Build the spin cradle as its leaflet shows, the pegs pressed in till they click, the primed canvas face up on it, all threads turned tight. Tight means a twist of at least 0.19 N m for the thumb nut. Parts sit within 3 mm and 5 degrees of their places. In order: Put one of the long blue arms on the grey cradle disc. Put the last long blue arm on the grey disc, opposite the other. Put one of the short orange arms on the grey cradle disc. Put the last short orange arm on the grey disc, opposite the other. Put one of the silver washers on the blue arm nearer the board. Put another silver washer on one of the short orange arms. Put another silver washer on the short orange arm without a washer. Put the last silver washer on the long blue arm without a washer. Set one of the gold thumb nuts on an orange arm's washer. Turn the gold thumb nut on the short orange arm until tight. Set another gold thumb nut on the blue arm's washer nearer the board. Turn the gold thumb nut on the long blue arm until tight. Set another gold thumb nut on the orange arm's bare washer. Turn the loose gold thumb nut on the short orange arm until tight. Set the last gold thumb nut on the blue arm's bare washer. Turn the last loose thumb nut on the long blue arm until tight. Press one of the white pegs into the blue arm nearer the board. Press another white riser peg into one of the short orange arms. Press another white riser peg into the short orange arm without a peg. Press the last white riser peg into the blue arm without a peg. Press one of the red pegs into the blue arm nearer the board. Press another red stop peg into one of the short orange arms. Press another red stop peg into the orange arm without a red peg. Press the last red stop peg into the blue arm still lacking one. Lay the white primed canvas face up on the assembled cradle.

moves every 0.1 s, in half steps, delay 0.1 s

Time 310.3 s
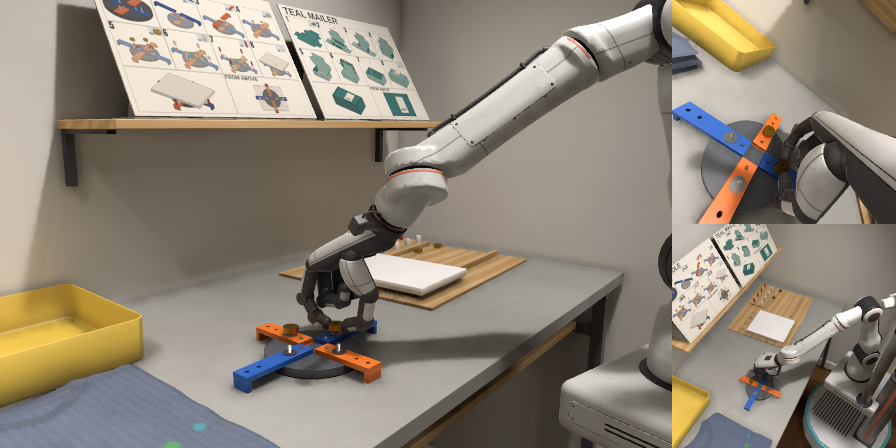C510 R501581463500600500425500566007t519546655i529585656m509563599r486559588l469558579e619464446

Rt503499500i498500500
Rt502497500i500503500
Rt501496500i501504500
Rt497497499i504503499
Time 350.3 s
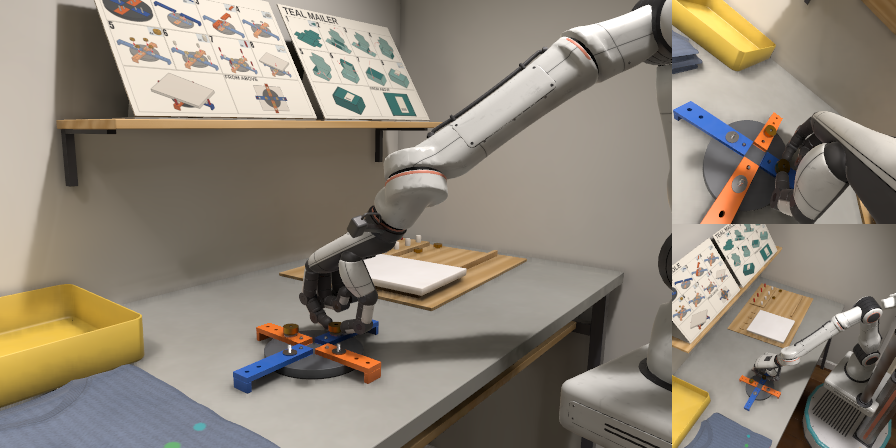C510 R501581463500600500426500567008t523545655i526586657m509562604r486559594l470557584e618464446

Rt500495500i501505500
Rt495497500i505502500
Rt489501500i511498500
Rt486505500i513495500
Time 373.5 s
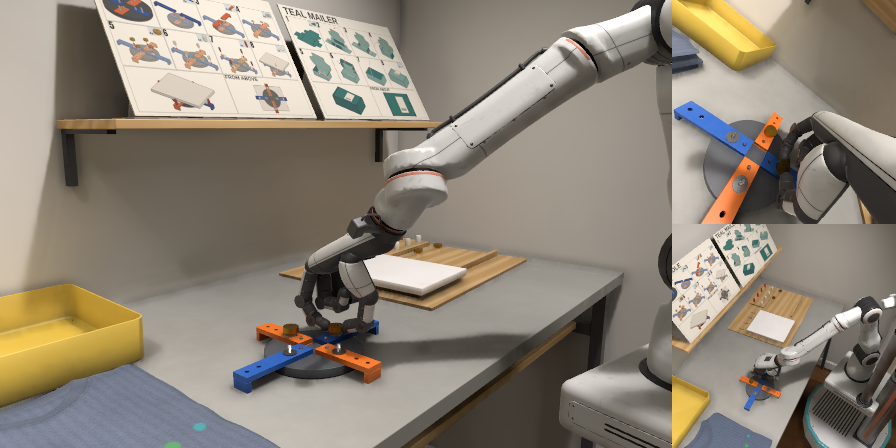C510 R501582463500600500425500567005t516547655i532584657m509562604r486559594l470557584e618465446

Rt500494500i501505500
Rt499495500i502505500
Rt496498500i504501500
Rt493502500i506498500
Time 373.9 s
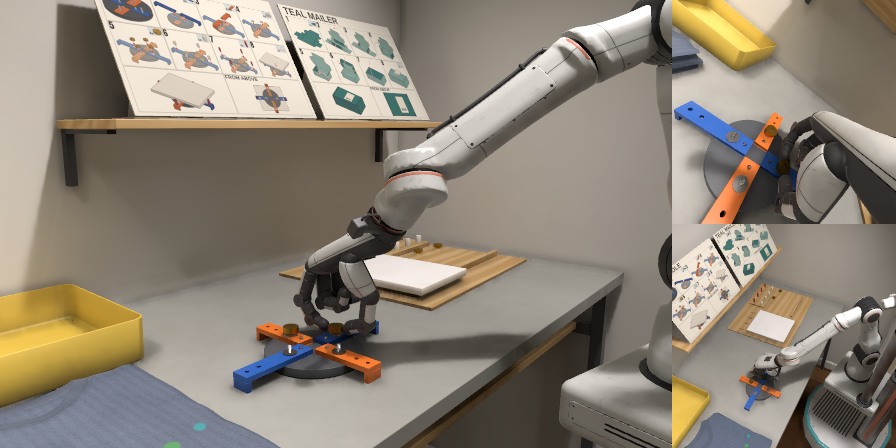C510 R501582463500600500426500567013t516542654i533589657m509562604r486559594l470557584e618465446

Rt492504500i507496500
Rt495505500i505496500
Rt500505500i501495499
Rt504507499i497493498
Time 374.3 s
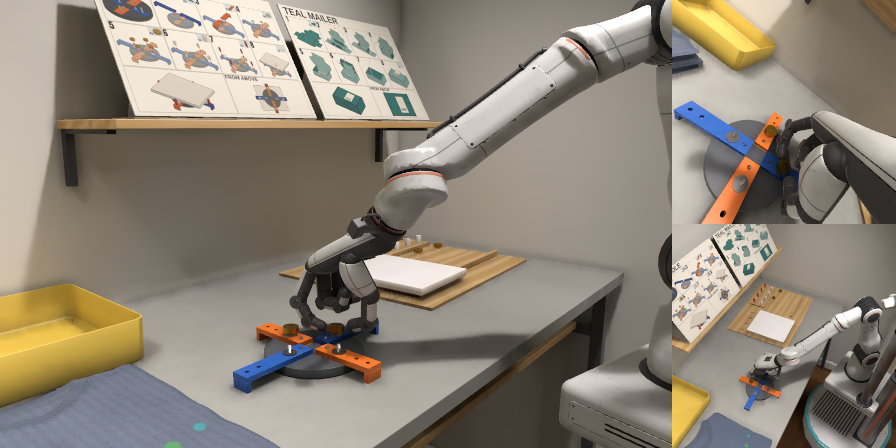C510 R501582463500600500426500567006t507546654i541585657m509562604r486559594l470557584e618465446

Rt506508499i495493498
Rt505505499
hold
hold
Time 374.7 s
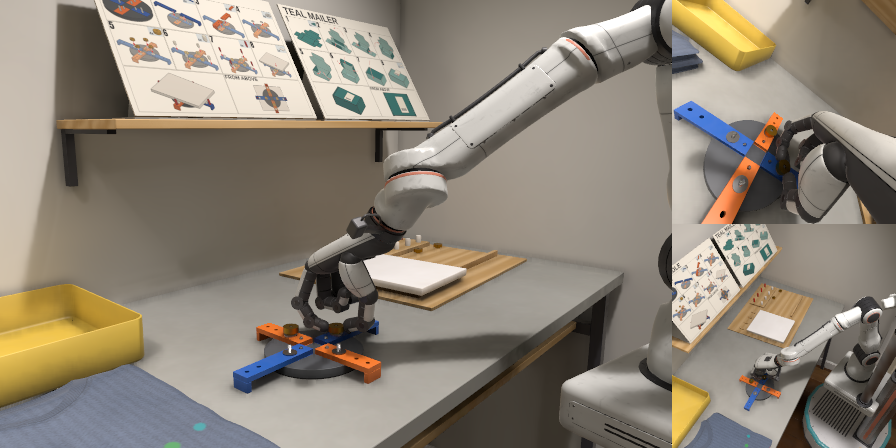C510 R501582463500600500426500567001t511550655i538581657m509562604r486559594l470557584e618465446

Rt504503499i497496498
hold
Rt505503499
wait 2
Ri497496498
Rt503503498i498496498
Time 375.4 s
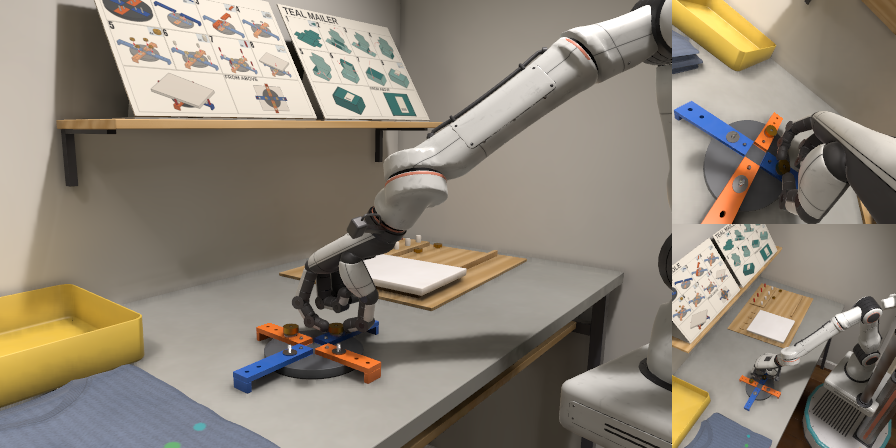C510 R501582463500600500425500567002t512549655i537582657m509562604r486559594l470557584e618465446

Rt500500499i500500499
Rt498496500i503503500
Rt498495500i502504500
Rt502494500i498505500
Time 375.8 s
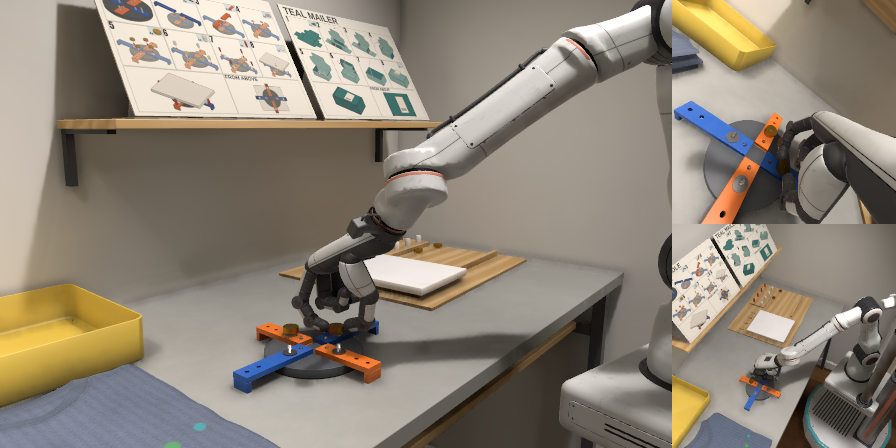C510 R501582463500600500426500567004t511547654i537583657m509562604r486559594l470557584e618465446

Rt508494500i492505500
Rt512496500i489504500
Rt501500500i499500500
Rt499501500i500501500
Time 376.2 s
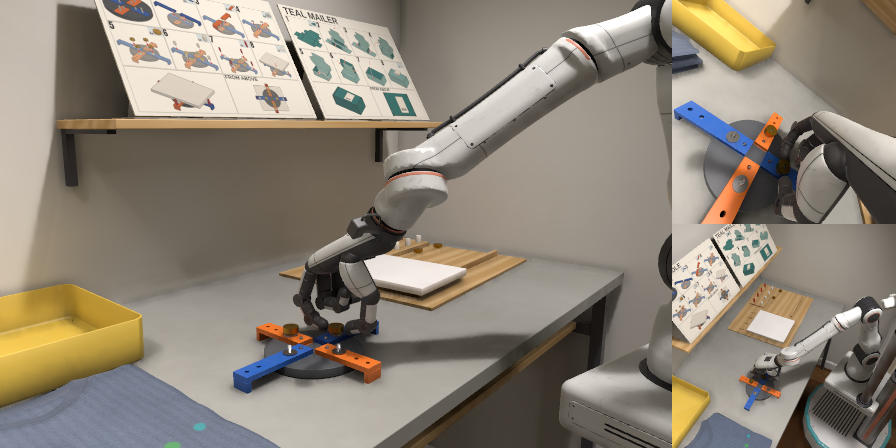C510 R501582463500600500426500567015t518540654i530590657m509562604r486559594l470557584e618465446

Rt505500500i497503500m499500502r500499500l500499500
Ri494503500
Rm500500501r500499500
Ri497500500
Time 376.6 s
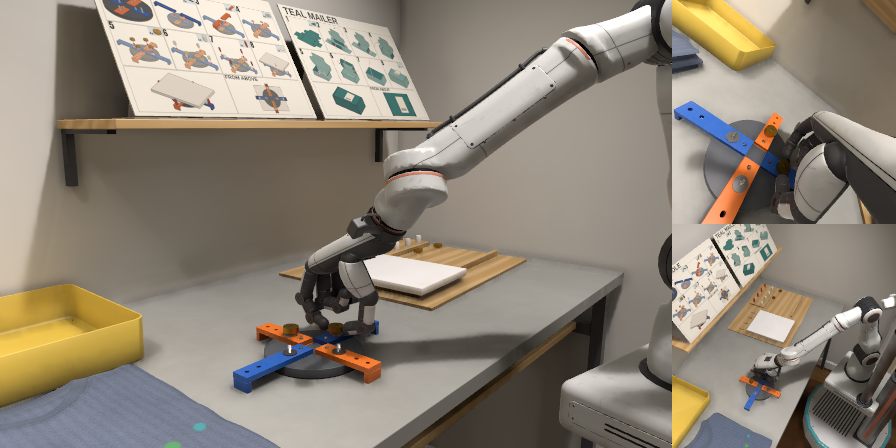C510 R501582463500600500426500567016t524540655i526592657m508562605r486558594l469556584e618465446

R503496501
R503498501
hold
Rt500504500i500496500
